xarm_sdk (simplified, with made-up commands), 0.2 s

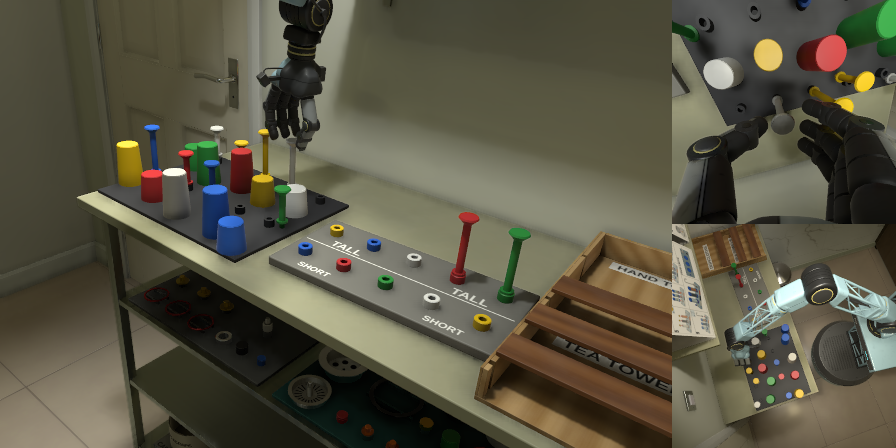R 823 -18 150, 2 13 -99, 16 98 13, 43, tips 0 -34 176, 30 32 178, 0 32 178, -30 32 178. Camera -3 -940 540, 66 61 -44, 70 -71 6
arm.set_servo_cartesian([823.0, -17.7, 150.3, 172.7, 0.0, 170.6])
arm.set_gripper_position(238)
arm.move_thumb(0.0, -34.2, 175.7)
arm.move_index(30.3, 31.9, 177.8)
arm.move_middle(0.0, 31.9, 177.8)
arm.move_ring(-30.3, 32.0, 177.8)

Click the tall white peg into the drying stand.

arm.set_servo_cartesian([822.6, -17.6, 133.9, 172.7, 0.1, 170.6])
arm.set_gripper_position(218)
arm.move_thumb(0.0, -31.2, 175.7)
arm.move_index(30.3, 28.9, 177.8)
arm.move_middle(0.0, 28.9, 177.8)
arm.move_ring(-30.3, 29.0, 177.8)
